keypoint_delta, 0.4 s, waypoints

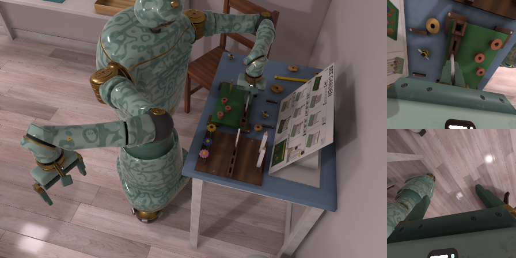R -343 811 474, 0 100 0, -59 0 -81, 110. L 256 954 982, 1 100 0, -97 0 26, 5. Base. Camera 1038, 2 76 65, 100 -3 0

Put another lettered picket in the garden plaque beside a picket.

R500500500 L501501500479500505519500495
